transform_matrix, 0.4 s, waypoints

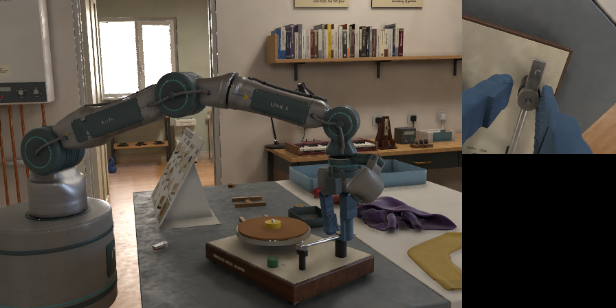R 705 -367 103, 3 -3 -100, 44 -90 4, 30. Base. Camera 293 -1330 460, 16 97 -16, 99 -17 -3
matrix: 0.897 0.441 0.028 0.705 0.442 -0.897 -0.030 -0.367 0.012 0.039 -0.999 0.103; gripper: 0.030
base: 0.000 0.000 0.000

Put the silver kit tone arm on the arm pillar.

matrix: 0.897 0.441 0.027 0.705 0.442 -0.897 -0.030 -0.369 0.011 0.039 -0.999 0.116
